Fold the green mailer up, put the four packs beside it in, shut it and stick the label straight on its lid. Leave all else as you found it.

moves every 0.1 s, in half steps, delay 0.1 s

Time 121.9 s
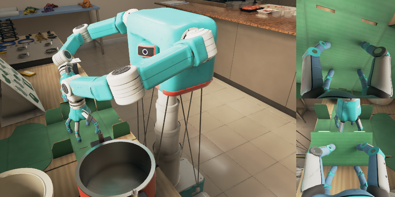C530 R411630483532569435415551513070t500458623i543500623m500541624r458500623e403583589 L427649444502600499492500400096t500555623i555500623m500446623r445500623e480574402

R506494475508500505500
R506496479506500504500r501500500 Lr507500501
R503498488504500502500r500500499
Li480500500
R499502516
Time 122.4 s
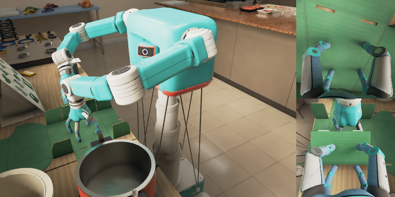C530 R412629478529574440413547516069t500458623i542500623m500541623r459500623e401579581 L427649444502600499492500400096t500555623i555500623m500446623r445500623e480574402

R497508540496500496500r499500501
R496516554496498498500m500499500r499500501
R495520561502498502500m500501500 Li480500501
R495520565512500505500
R497516570521500508500i498500499e503464540 Lr508500501
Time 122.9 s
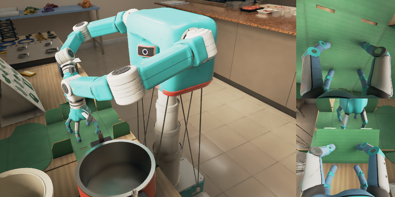C530 R412632490529574440413547516069t500458623i543500623m500541623r458500623e403580591 L427649445501600500492500400096t500555623i555500623m500446623r445500623e480574402

R498510554517500509500e502470526
R498502522508500503500 Li479500501
hold
hold
Ri501500501
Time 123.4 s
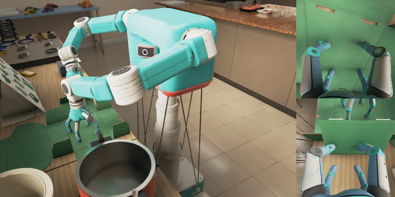C530 R412634499526581447411541520070t500458623i541500623m500541623r458500623e404575597 L427649445501600500492500400096t500555623i555500623m500446623r445500623e480574402

R508488503501486510500t500491500i509500501m500509501r492500500 L502504504t500491500i485500500m500509500r511500500
R525466514504462526500t500480499i517500500m500517500r484500499 L506474506t500488500i486500500m500513500r513500500
R540452521505442538500t500482500i519500500m500517500r484500500 L510438505i488500500r512500500
R546446521505436542500t500490500i516500499 L518412505t500493500i489500500m500512500r512500500
R545452513507434542500t500498500i507500500 L530418502502488502500t500496500i495500500m500512500r512500500
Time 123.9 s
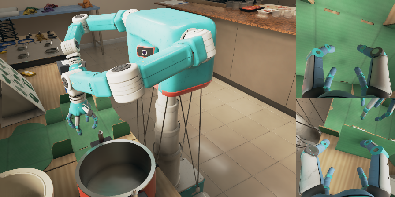C530 R417627502524587458403522491102t500441623i557500624m500556624r444500623e403570597 L429641446500600500492500400074t500544623i540500623m500457623r458500623e481571400

R538460499507434542500i501500500 L544440497506468500500t500494500i495500500m500510500r505500500
R536474469509436535500i498500500 L558462492508450499500t500490500i496500500m500505500r505500500e537476461
R533490433512438529500e483482381 L567478489510440499500t500498501i498500500m500501500e547484456
R527504408514440523500 L573486488512438499500t500493499i487500497m500511497r514500497
R520512396513444519500 L575490488512436499500t500497500i498500500m500502500r502500500
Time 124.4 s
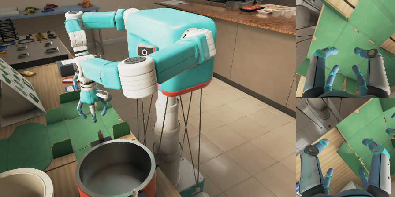C530 R426621494513596477424495435105t500441623i559500623m500559623r441500624e399562579 L443629444498600506532506405056t500536623i533500623m500466623r467500623e490562390

R518518394511448517500 L575492490512436499500t500492498i491500498m500509498r509500498
R516520394511448517500 L575492490512436499500t500498500i504500501m500497501r495500501
R511534401511454517500 L575492488512436497500m500497501
R502554414511466515500 L575492488512436497500t500502501r495500501
R489572437511482511500 L568500491510442499500
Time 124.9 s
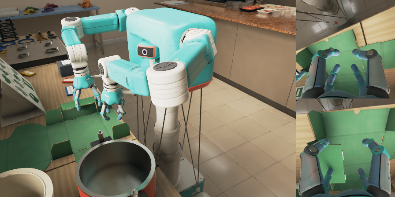C530 R429628466504600494463496407105t500441623i559500623m500559623r440500623e405563541 L463627441493599514580514441047t500531623i530500623m500470623r470500623e508562378

R483580459509494507500 L554514494508452499500
R484574479504498504500 L536530497506468498500e531512490
R489562491e515532485 L516544501
R496548496 L504548502500496500500
R500536500 L500546502
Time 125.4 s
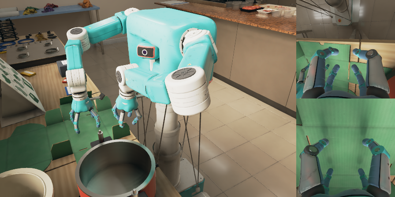C530 R425648458500600500468500405105t500441623i559500623m500559623r441500623e414573527 L473634440489598516594516469050t500532623i531500623m500469623r469500623e520565374

R500524502 L500534500
R500526502r501500500 L500516498
L498504498
hold
hold
hold
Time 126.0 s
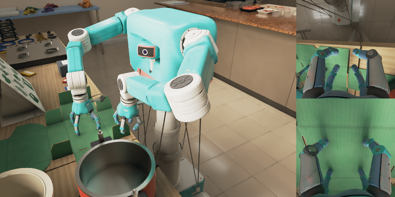C530 R425649458500600500468500405105t500440623i559500623m500559623r440500622e415575526 L474641440488598515594516470050t500532623i531500623m500469623r469500623e519570374

Rr502500501
Ri501500501 L496498496
Rt500501501 L494498496
Rr502500502
hold
Rr503500502
Rm500500501 Lt500498500i498500500m500502500r502500500
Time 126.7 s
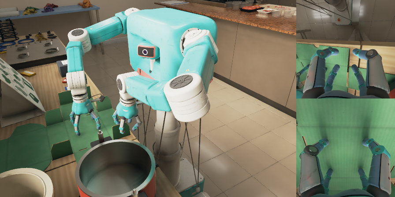C530 R425649458500600500468500405105t500441623i559500623m500559623r440500623e415575526 L473640440488598515594516470050t500532623i531500623m500469623r469500623e519570374

Ri501500502 L495498492t500495500i496500500m500505500r505500500
L493498484500502500500
L495500484t500495500i496500500m500505500r505500500
R500526502t500501500i501500501 L497500492t500495500i496500500m500505500r505500500
Rr503500501 Lt500495500i496500500m500505500r505500500
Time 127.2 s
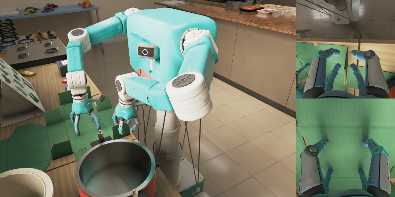C530 R425649458500600500468500405105t500441623i559500624m500559624r440500623e415575526 L472641438488598515594516469039t500526623i527500623m500474623r474500623e520569374

Rm500500499 Lt500495500i496500500m500505500r505500500
Ri502500500 Lt500495500i496500500m500505500r505500500
Lt500495500i496500500m500505500r505500500
Rr504500501 Lt500495500i496500500m500505500r505500500
Rt500502500 Lt500495500i496500500m500505500r505500500
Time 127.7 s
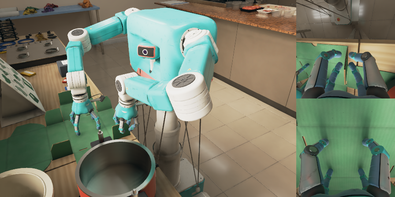C530 R425649458500600500468500405105t500441623i559500623m500559623r440500623e415575526 L472641438488598515594516469024t500518623i521500623m500481623r481500623e520569374

Lt500495500i496500500m500505500r505500500
Lt500495500i496500500m500505500r505500500
Rr504500502 Lt500495500i496500500m500505500r505500500
Lt500495500i495500500m500505500r505500500
Lt500495500i495500500m500506500r506500500
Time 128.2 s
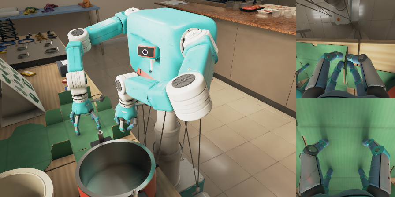C530 R425649458500600500468500405105t500441623i559500623m500559623r440500623e415575526 L472640438488598515594516469011t500512623i517500623m500487623r487500623e520569374

Rt500502501 Lt500495500i495500500m500506500r506500500
Lt500500499i495500500m500502500r506500500
L498500498t500501499i495500500m500501499r501500499
Rr505500502 Li495500500r501500499
Lt500494497i493500496m500510495r509500495
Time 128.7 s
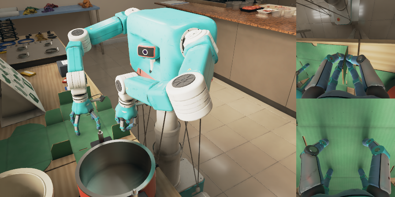C530 R425649458500600500468500405105t500441623i559500623m500559623r440500623e415575526 L472640438488598515594516469007t500510623i511500624m500489624r491500624e520569374

Lt500487494i485500490m500520489r519500489
Lt500481489i477500483m500527482r527500481
L498496498i477500483m500527481r528500480
Rt500502500 L494492496i478500484
L490486495r527500481
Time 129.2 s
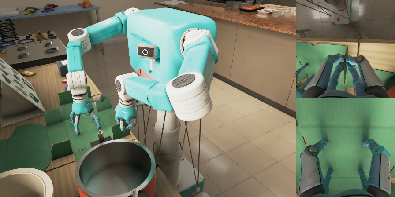C530 R425649458500600500468500405105t500441623i559500623m500559623r440500623e415575526 L472640438488598515594516469001t500507622i508500622m500492623r492500623e520569374

Rr505500501 L483480493
L477478492i479500485r527500480
L471476488
L463474483
L456476481
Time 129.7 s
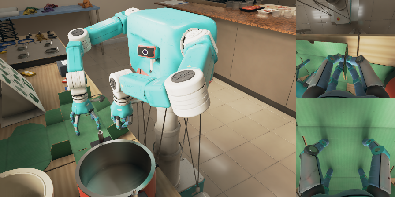C530 R425649458500600500468500405105t500441623i559500623m500559623r440500623e415575526 L468636435490598515594514469001t500506622i508500622m500492623r492500624e519567374

L450480480
L446486478
L446496476
L448504476i480500486r527500479
L452512478
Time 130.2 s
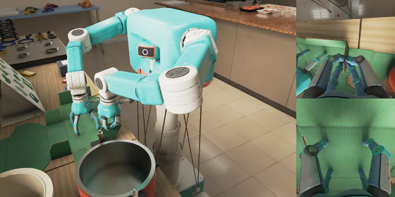C530 R425649458500600500467499406105t500441623i559500623m500559623r440500623e415575526 L456634430490598515594514469001t500506622i509500622m500492624r493500624e514565376

Rr506500501 L458518481
Rr506500502 L469522486
L477522490
L485520493i480499487r527499479
Li480499487m499527479r527499479
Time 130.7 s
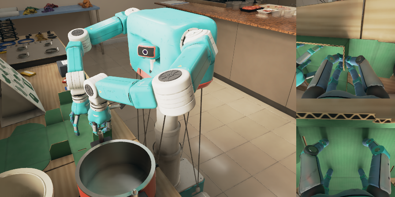C530 R425649458500600500467499406105t500441623i559500623m500559623r440500623e415575526 L449637427489598515594515469001t500506622i509500622m500491624r493500623e511568377

hold
Ri502500501 Li481499488m499528479r527499479
Lt500486491i482499488m499527480r526499480
Rr507500501 L500506498t500493496i491499495m500514492r513499492
L502504498t500501500i499500500m500499500r499500500
L502502500t500502500i501500500m500498500r498500500
Rt500502501 Lt500503500i503500500m500497500r497500500
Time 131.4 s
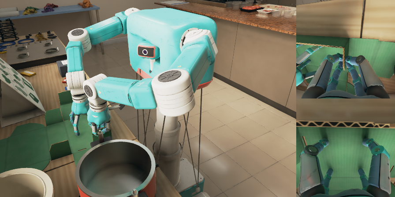C530 R425649458500600499467499406105t500441623i559500623m500559623r440500623e415575526 L449637427489598515594515468002t500506622i509500622m500491624r493500623e511568377

L487496493500502502500t500504500i504500500m500497500r496500500
L468484480500508502500t500509500i509500500m500490499r489500499
Ri502500500r507500502 L458474475498512502500t500520500i519500500m500482498r480500499e481480507
L456472475498514502500t500520501i520500501m500481499r479500500e477480510
L454478475496528504500i513500501r485500501e479492510
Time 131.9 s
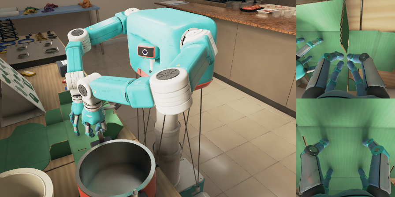C530 R425649458500600500467500406105t500441623i559500623m500559623r440500623e415575526 L444634424488598516592517464021t500517622i518500622m500482623r483500623e509566378

L456484475493550509500
R504526504500498500500 L456488477489562511500i502500500m500497500r497500500
Rr508500502 L456490479489566513500
L456492479489566513500
Rt500502500 L456492477489566513500
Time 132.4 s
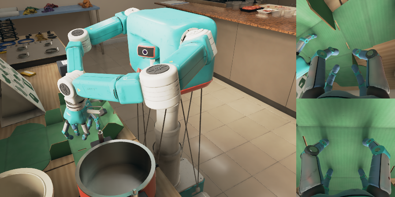C530 R425649458500600500467500406105t500441623i559500623m500559623r440500623e415575526 L432630418488598515565519426050t500531623i531500623m500468623r468500623e503565381

L454492479489566511500
L456492479489566511500
L456492479489566513500e473498518
L456494477489566513500
L460500479491562511500
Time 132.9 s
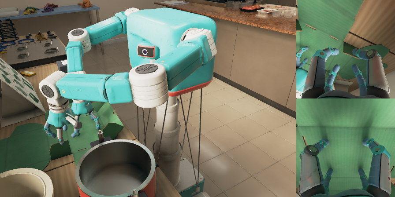C530 R425649458500600500467500406105t500441623i559500623m500559623r440500623e415575526 L420628412487598514507515401050t500532623i532500623m500468623r468500623e496566386

Ri502500501 L467512484493554509500
L477528488494538506500
L485542493496516504500
L494548496
L498546498
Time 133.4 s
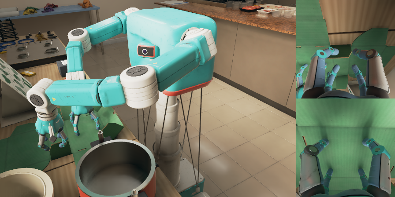C530 R425649458500600500467500406105t500441623i559500623m500559623r440500623e415575526 L412634408486598515466509406050t500532623i532500623m500468623r468500623e490570391

Rr509500502 L500534498
hold
hold
hold
hold
L496500496500504500500t500496500i496500500m500505500r505500500
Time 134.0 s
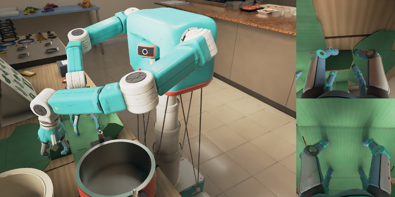C530 R425649458500600500467500406105t500441623i559500623m500559623r440500623e415575526 L412641408485598514466508406050t500532623i532500623m500468623r468500623e490574392

L493500492500506500500
Lt500496500i496500500m500505500r505500500
Lt500496500i496500500m500505500r505500500
Lt500496500i496500500m500505500r505500500
Lt500496500i496500500m500505500r505500500
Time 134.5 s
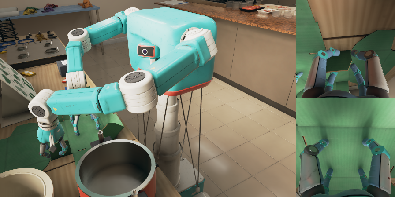C530 R425649458500600500467500406105t500441623i559500623m500559623r440500623e415575526 L411641408486598515464508407040t500527623i528500623m500473623r473500623e489574392

Lt500496500i496500500m500505500r505500500
Lt500496500i496500500m500505500r505500500
Lt500496500i496500500m500505500r505500500
Lt500496500i495500500m500505500r505500500
Rr510500501 Lt500496500i495500500m500505500r505500500
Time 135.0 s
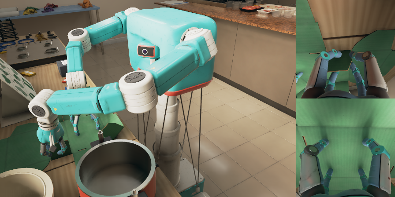C530 R425649458500600500467500406105t500441623i559500623m500559623r440500623e415575526 L411641408486598515464508407028t500521623i522500623m500480623r480500623e489574392

Lt500496500i495500500m500505500r506500500
Rt500501500 Lt500496500i495500500m500505500r506500500
Ri501500501 Lt500496500i495500500m500506500r506500500
Ri501500501r510500502 Lt500496500i495500500m500506500r506500500
L502496500t500496500i495500500m500506499r506500499
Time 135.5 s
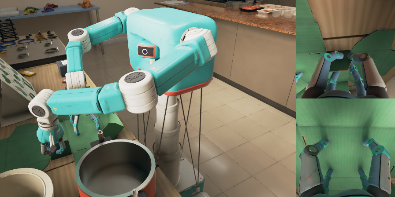C530 R425649458500600500467500406105t500441623i560500623m500559623r441500623e415575526 L411641408486598515464508407015t500515623i516500623m500487624r487500624e489574392

L506492502500500502500t500496500i495500500m500506499r506500499
L508488503498500504500t500495500i495500500m500506500r506500500
L512484505498500504500t500499500i498500500m500501500r501500500
L517482507498500504500t500493496i490500494m500510494r511500493e521480480
Rt500501501r510500503 L523480508496500506500t500487491i481500487m500520485r521500484
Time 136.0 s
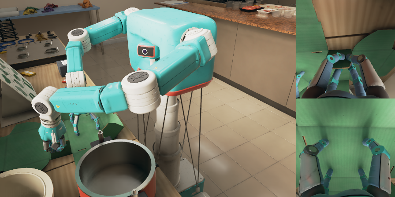C530 R425649458500600500467500406105t500441623i560500623m500559623r441500623e415575526 L413639408483598514463507407006t500511624i511500624m500491625r492500625e492573390

L527480510496500506500t500483488i476500482m500525480r526500479
L529480514494500506500t500485490r525500481
Ri500500501 L531480516492500507500m500524482r524500482
R500526506 L534482520492500507500t500487492
Ri497500501r508500502 L536486521492500507500
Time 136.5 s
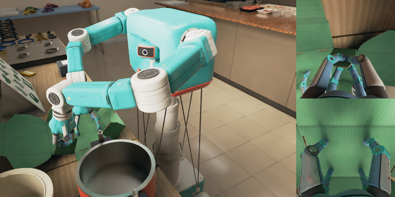C530 R425649457499600500468500405106t500440623i562500623m500559623r442500623e415575526 L420635411478597508464499407002t500508621i509500622m500493623r494500622e499569384

Rt500503500i495500501 L538490523492500507500
Ri493500502r505500502 L538496523492500507500
Ri491500502r503500502 L538504523497500508500
Rt500503500i490500502r502500502 L536512523498500506500i479499485
Ri489500502r500500502 L532518520498502504500
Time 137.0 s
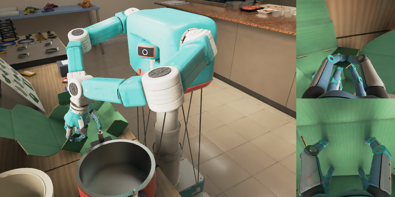C530 R425649458498600500468500405105t500441623i565500622m500559623r446500624e415575526 L430634415469595499465488407003t500508621i508500622m500493623r494500622e506566379

Ri489500502r500500501 L525524516500502502500
Ri489500502r499500501 L517530513500500500500
Ri489500502r498500501 L509532509500500496500t500488493i479499486m499525481r524499483
Ri489500502r498500501 Lt500487492i479500485m500524482
Rr497500501 L504530504502502494500
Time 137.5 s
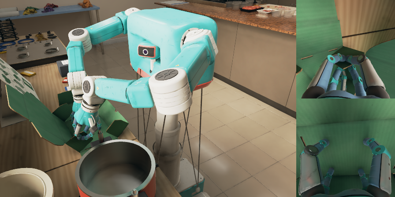C530 R426649458499600500468499405104t500442623i561500623m500559623r445500624e415575526 L434635418463593496467483407002t500508621i508500621m500492623r493500622e509568378

Rt500501500r497500501
Rt500500501r496500501 L502528502
hold
Rr495500500 L500528502504498494500
Rt500499500 L502524502502486496500
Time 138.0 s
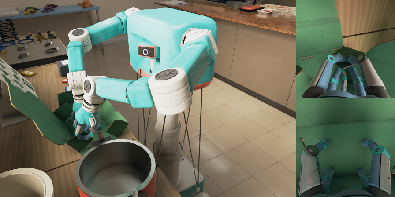C530 R426649458499600500468499405104t500442623i558500623m500559623r444500624e415575526 L435635418463593495467482407002t500508621i508500621m500492623r493500622e509568378

Rr494500500 L504522506500476496500
Ri493500502r494500500 L509522509496482498500
Rt500498500r493500500 L515522511494492500500
L519524513494496502500
Rr492500499 L519524513492498503500
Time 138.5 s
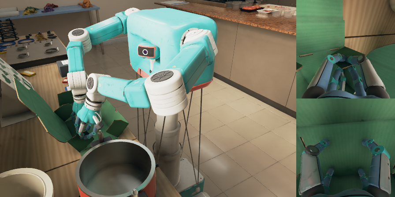C530 R426649457499600500468500405104t500442624i558500623m500559623r443500624e415575526 L436635420462591486479477405001t500507620i508500622m500492623r493500623e507569379

Rt500498499i494500502 L517526511494498502500
Rr492500499 L515526509496498502500
L515526507498498502500
Rt500501500i495500501r491500499 L510524505500500500500
hold
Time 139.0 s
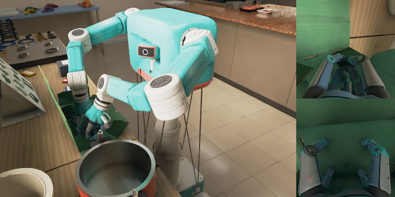C530 R426649457500600499468499405106t500440623i557500623m500559623r442500623e415575526 L440638422456588480482469406001t500507620i508500622m500493623r493500623e507573380

Ri496500501 L500514500
L500512500
Ri497500502r491500500
Rr490500500 L498514500t500490494i481500487m500521485r521500485
Ri498500502 L496518498t500493496i485500491m500517489r517500489e494504504
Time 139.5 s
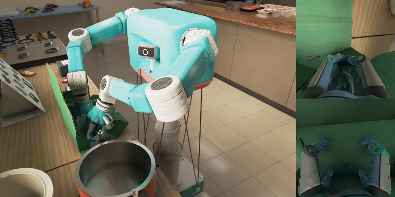C530 R426649457500600499468499405105t500440623i557500623m500559623r442500623e415575526 L441639423456587480482469407001t500507620i508500622m500493623r493500623e508573379

L496524498t500495497i488500493m500514491r514500491e494506504
Ri499500501 L494532496500500496500t500496498i490500494m500513492r513500493
L494536494t500497499i491500495m500512493r511500494
Ri499500501r492500498 L493540492500498494500i492500496m500510494
R492524507i500500501r493500498 L493542492t500497499i493500497r510500495
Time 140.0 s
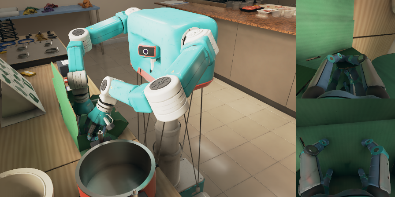C530 R426649457500600499468499405105t500441623i557500624m500559623r439500624e415575526 L441641423455587479482468407002t500508621i508500621m500492623r493500623e507574380

R492512507 L496536494m500509495
R494500504r497500499 L498528496i493500497r509500495
R498484504r503500500 L498522496i494500497m500508496
R500476502i499500500r503500501 L500520496t500497499
R500482500t500504501i497500500m500494501r508500502 Lr508500496
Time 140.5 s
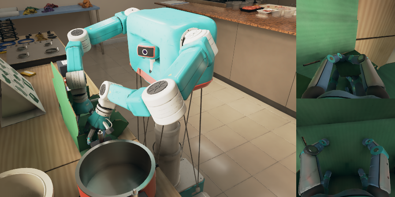C530 R426648458501600500468500405105t500441623i559500624m500559623r434500622e415575527 L440645423457588479482469407003t500509621i509500621m500492622r493500622e506576381

Rt500499500i503500499m500500501r503500501
Rt500501500i500500499m500497500r505500501
Rt500498500i502500499m500503500r502500500
R502492500t500504500i496500500m500495500r505500500 Li494500498
R506474504t500511500i489500500m500489500r511500500
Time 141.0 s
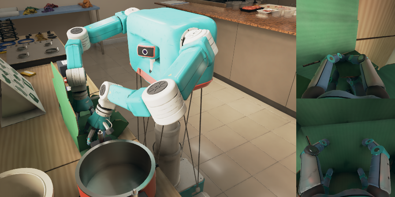C530 R426646458500600500468500405102t500442623i559500623m500557623r440500623e414573527 L440646423457588479482469407004t500509622i509500621m500492622r493500623e506576381

R511458507m500489500r511500500
R519456509498500502500t500509500i489500500m500489500r511500500
R525458512494498502500t500505500i489500500m500489500r511500500
R535462515492498503500i489500500m500488500r512500500e487470515
R542468519490500505500t500504500i488500500m500488500r512500500
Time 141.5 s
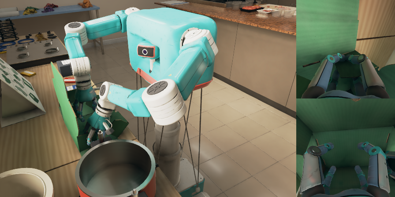C530 R431635461499600497469496405075t500454623i544500624m500543624r455500623e412568529 L440646423457588479482469407004t500510622i509500622m500492622r493500623e506576381

R548480522486500507500t500506500i488500500m500488500r512500500
R552492522484498507500t500511500i495500500m500494500r511500500
R556498524484498507500t500512500i494500500m500495500r506500500
R558500524483498507500t500504500i496500499m500496499r503500499
R556502522483498509500t500508497i483500495m500485495r514500495
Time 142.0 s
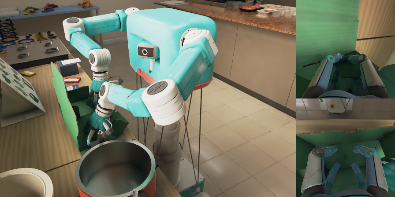C530 R445632467492598483470481406051t500466623i533500624m500531624r469500623e409563533 L440646423457588479482469407004t500510622i509500622m500492622r493500623e506577381

R554504522485498509500t500504500i498500500m500499500r502500500
R548506518484498507500t500509498i490500497m500490497r510500497
R539510515486498505500t500498501i506500502m500506502r495500502
R533512512488498505500t500500501m500505501
R523514506490498505500
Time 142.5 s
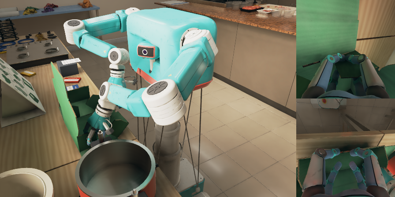C530 R458634472485594469474466410039t500471622i525500622m500524622r476500622e410565531 L440646423457588479482469407004t500510622i509500622m500492622r493500623e506577381

R502520498
R485522491i501500500
R481522489
R483522489500500500500
R483522489e500508502
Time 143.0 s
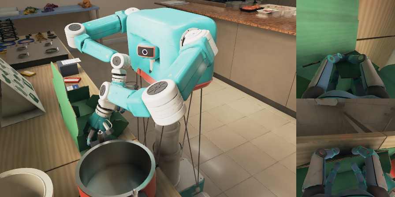C530 R457639470484592466475462411044t500471623i529500623m500529623r471500623e411570531 L440646423457588479482469407004t500510622i509500622m500492622r493500623e506577381

R485516489
R492508495
R498502498
Li493500496m500507496
hold
Rt500506500i495500500m500496500r505500500
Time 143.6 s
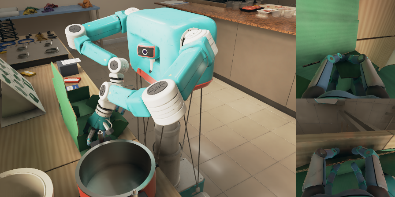C530 R455643469484592465475462411044t500471623i529500623m500529623r471500623e411571531 L440646423457588479482469407004t500510622i509500622m500492622r493500623e506577381

hold
Rt500506500m500496500
Rt500506500i495500500m500496500r505500500
Rt500506500i495500500m500496500r505500500
Rt500506500i495500500m500496500
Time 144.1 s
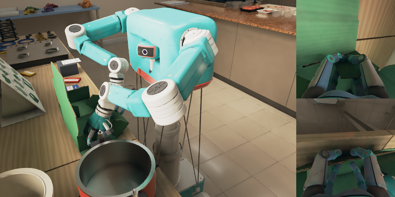C530 R455643469484592465475462411032t500479623i524500623m500524623r477500623e411571531 L440646423457588479482469407004t500510622i509500621m500492622r493500623e506577381

Rt500506500i495500500m500496500r505500500
Rt500506500i495500500m500496500r505500500
Rt500506500i495500500m500496500r505500500
Rt500506500i495500500m500495500r505500500
Rt500506500i499500500m500495500r506500500 Lm500507497
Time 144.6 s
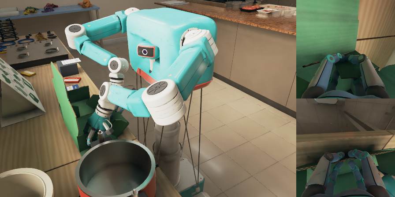C530 R455643469484592465475462411018t500487624i517500623m500519623r482500624e411571531 L440646423457588479482469407004t500510622i509500621m500492622r493500623e506577381

Rt500500499m500495500r507500499
Rm500495500r508500499
Rm500495500r509500498
Rm500495500
Rm500495500r509500498
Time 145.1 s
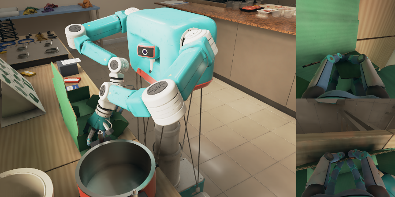C530 R454642469483592465476462411012t500487623i518500624m500512623r484500625e411571531 L440646423457588479482469407004t500510622i508500621m500492622r493500623e506577381

Ri499500499m500495500r510500498
Rm500495500
Rm500494500r511500498
Rm500496499r512500497
Rt500506497i492500496m500493495r513500493
